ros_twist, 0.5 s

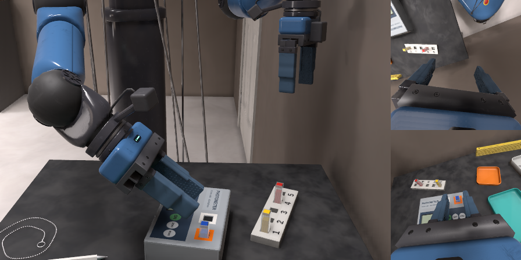R 587 -141 906, 45 66 -60, 83 -56 0, 34. L 419 163 992, 11 -3 -99, -52 85 -8, 94. Camera 1023 -334 1214, -83 39 -39, 42 91 1

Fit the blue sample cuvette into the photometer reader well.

right_twist: {linear: {x: -0.047, y: -0.070, z: 0.093}, angular: {x: 0.00, y: 0.00, z: 0.00}}
right_gripper: {position: 0.034}
left_twist: {linear: {x: 0.000, y: 0.000, z: 0.000}, angular: {x: 0.00, y: 0.00, z: 0.00}}
left_gripper: {position: 0.094}
